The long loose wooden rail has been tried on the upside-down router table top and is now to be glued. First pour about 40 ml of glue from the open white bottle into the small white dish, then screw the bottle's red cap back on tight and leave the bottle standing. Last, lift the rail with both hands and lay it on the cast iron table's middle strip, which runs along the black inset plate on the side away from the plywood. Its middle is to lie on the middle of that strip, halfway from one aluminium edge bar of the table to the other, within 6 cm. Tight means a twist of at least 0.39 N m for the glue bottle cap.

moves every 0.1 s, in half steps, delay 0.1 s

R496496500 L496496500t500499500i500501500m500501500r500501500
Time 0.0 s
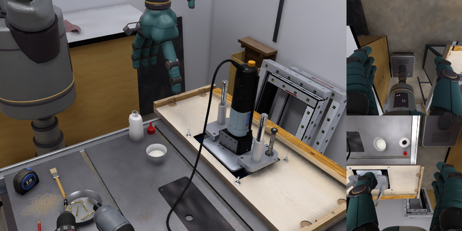C534 R488640521500600500448500586202t500381732i537616735m500616735r463616735e421462516 L506617682500600500552500415202t500620732i537383734m500383734r463383734e403485674

R493500499500502500500t500506500i500494500m500494500r500494500 L494498494499502498500t500494500i500506500m500506500r500506500
R487506498500508500500t500511500i500489500m500489500r500489500 L489504483495506496500t500488500i500512500m500512500r500512500
R475518491499516498500t500511500i500489500m500489500r500489500 L477512462491514491500t500489500i500512500m500512500r500512500
R462534484499526498500t500509499i500489499m500489499r500489499 L466522437485522485500t500490500i500511500m500511500r500511500
R460548485501530497500t500507499i500489499m500489499r500489499 L456528415481528481500t500493500i500511500m500511500r500511500
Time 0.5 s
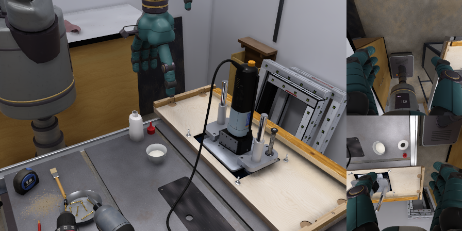C534 R484643520500600500456500590185t500392732i537605735m500605735r463605735e422463515 L504620675504600495546493411184t500608732i537396735m500396735r463396735e400483675

R472556490502524499500t500506500i500489500m500489500r500489500 L451534401478532476500t500494500i500511500m500511500r500511500
R484554495500514500500t500507500i500488500m500488500r500488500 L450538395479534473500t500494500i500511500m500511500r500511500
R496544500t500508500i500487500m500487500r500487500 L449540393478534471500t500493500i500511500m500511500r500511500
R496528502t500508500i500488500m500488500r500488500 L449540393478534471500t500492500i500511500m500511500r500511500e467520574
R496514502t500508500i500488500m500488500r500488500 L447538394478532468500t500491499i500511500m500511500r500511500e475536584
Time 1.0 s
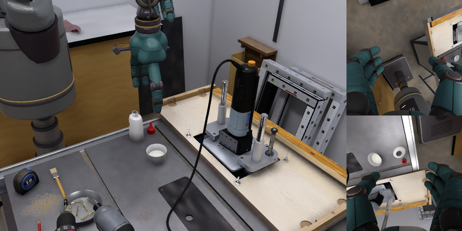C534 R480658518500600501471499596156t500402732i537586734m500586734r463586734e432468515 L492631647523594474512471405158t500598733i537413735m500413735r463413735e387477685

R496504502t500509499i500488500m500488500r500488500 L445538393480532468500t500491499i500512500m500512500r500512500e485550590
Rt500510499i500488500m500488500r500488500 L446540393481532465500t500491499i500512500m500512500r500512500e498568597
Rt500511499i500488500m500488500r500488500 L448542392480530463500t500490500i500512500m500512500r500512500
Rt500511500i500488500m500488500r500488500 L450542391482530462500t500490500i500512500m500512500r500512500
R497498499500502500500t500511500i500488500m500488500r500488500 L451542392484528461500t500489500i500512500m500512500r500512500
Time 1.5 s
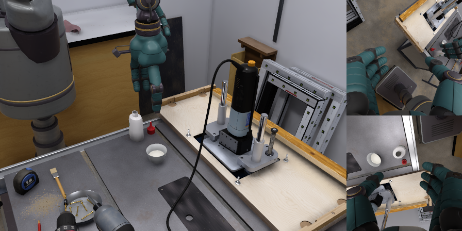C534 R480659518500600500470500596125t500415731i537569734m500569734r463569734e435470515 L478642618540578453473461412127t500585732i537430735m500430735r463430735e385488704

Rt500512500i500488500m500488500r500488500 L450542391485526460500t500489500i500512500m500512500r500512500
Rt500512500i500488500m500488500r500488500 L449540389486524457500t500488500i500512500m500512500r500512500
Rt500511500i500488500m500488500r500488500 L448540392487522459500t500489500i500505500m500505500r500505500e565644533
R496496502t500512500i500488500m500488500r500488500 L451538397488520461500t500488500i500505500m500505500r500505500e574640506
Rt500512500i500488500m500488500r500488500 L453538400490518460500t500488500e587626471
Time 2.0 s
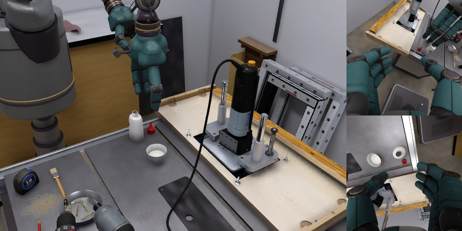C534 R480660518500600500471500596091t500431732i537551734m500551734r463551734e435470515 L466654588553555436440471425097t500570732i537445735m500445735r463445735e399518716

Rt500512500i500488500m500488500r500488500 L454538402492516461500t500488500e601608430
Rt500512500i500495500m500495500r500495500 L454538402493514463500t500497500i500503500m500503500r500503500e608596394
Rt500512500i500495500m500495500r500495500 L458536409494510464500t500499500i500501500m500501500r500501500e597602389
Rt500512500 L463532422495508469500t500496500
Rt500512500 L470524441497506474500t500493499i500502499m500502499r500502499
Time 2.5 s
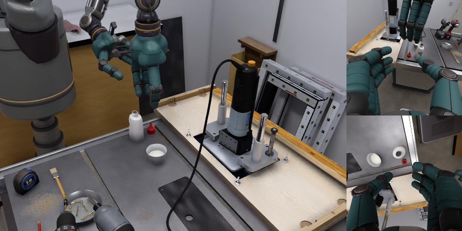C534 R480660518500600500471500596062t500448732i537539734m500539734r463539734e434470515 L455663563560530426424492435084t500560732i537448735m500448735r463448735e424547696

Rt500502500i500499500m500499500r500499500 L478514464499502485500t500499500i500499500m500499500r500499500
Rt500505499i500496499m500496499r500496499 L487508480499502494500t500498500
Rt500503500i500499500m500499500r500499500 L493502492499502498500
Rt500505500i500501500m500501500r500501500
Ri500502501m500502501r500502501
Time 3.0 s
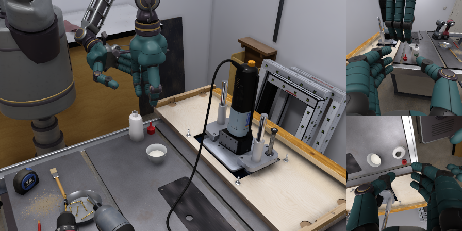C534 R479660518500600500471500596050t500457731i537535734m500535734r463535734e434470515 L452667555561522424422500437080t500556732i537447735m500447735r463447735e430564689

Rt500502500i500499500m500499500r500499500
Rt500500501i500501500m500501500r500501500
Rt500502500i500499500m500499500r500499500
R496494502i500501500m500501500r500501500 L496494500
R496492502
Rt500501500
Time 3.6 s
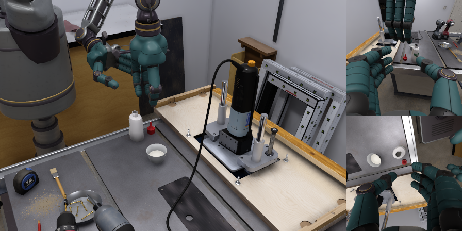C534 R479659518500600500471500596048t500460732i537536734m500536734r463536734e434470515 L452666555561523424422500437080t500555732i537447735m500447735r463447735e430564689

R496496500
hold
hold
R496510502
R496526502
R496550500
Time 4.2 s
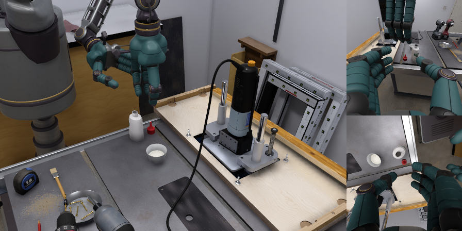C534 R479660518500600500471500596048t500461732i537537734m500537734r463537734e435470515 L452666555561523424422500437080t500555732i537447735m500447735r463447735e430563689

R496568502 L498496501
R496578502
R497574499
R496554502
R496532502
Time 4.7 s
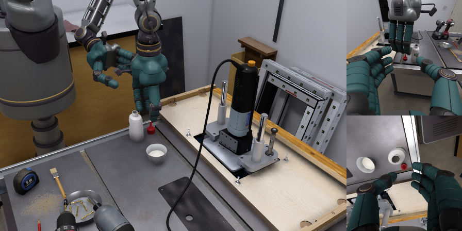C534 R479679518499600501471499596048t500461732i537537734m500537734r463537734e452483516 L452666555561523424422500437080t500555732i537447735m500447735r463447735e430563689

R496510502
hold
R497496499
hold
hold
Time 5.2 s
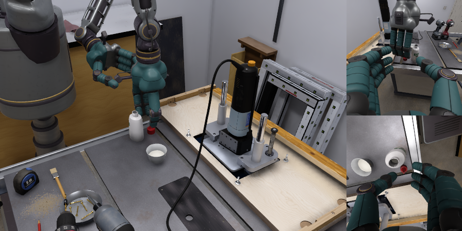C534 R479684518500600500471500596048t500461732i537537734m500537734r463537734e456487518 L452666555561523424422500437080t500555732i537447735m500447735r463447735e430563689

hold
R496506500
R496518500
R497536499
R498546501
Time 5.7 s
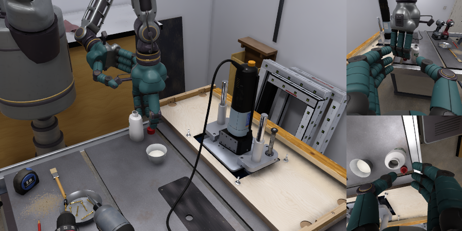C534 R479686518500600500471500596048t500461732i537537734m500537734r463537734e459489519 L452666555561523424422500437080t500555732i537447735m500447735r463447735e430563689

R496542502
R496528500t500503500i500497500m500497500r500497500
R497512499t500508500i500492500m500492500r500492500
R497504499t500502500i500499500m500499500r500499500
Rt500508498i500496499m500496499r500496499
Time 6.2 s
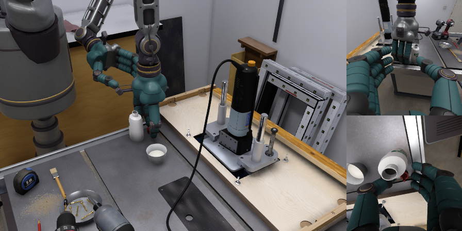C534 R479696518500600500471499596043t500463732i537534734m500534734r463534734e466498520 L452666555561523424422500437080t500555732i537447735m500447735r463447735e430563689

Rt500503500i500497500m500497500r500497500
Rt500504500
Rt500503501i500496501m500496501r500496501
Ri500496500m500496500r500496500
Rt500506498i500496499m500496499r500496499
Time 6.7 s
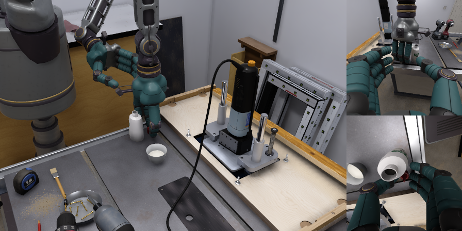C534 R479697518500600500471500596032t500469731i537529735m500529735r463529735e467498521 L452666555561523424422500437080t500555732i537447735m500447735r463447735e430563689

Rt500512496i500493498m500493498r500493498
Rt500507498i500497499m500496499r500497499
hold
R496486502t500502500
R496470502
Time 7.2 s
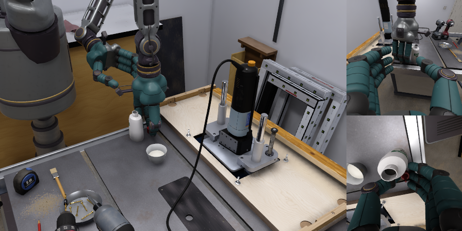C534 R479697518500600500471500596026t500474731i537523733m500528735r463523733e467498521 L452666555561523424422500437080t500555732i537447735m500447735r463447735e430563689

R498444501t500502500
R498418501t500501500
R496402500m500496499
R496394500498502501500i500501501r500501501 L498496501
R496392502t500501500 L505490497
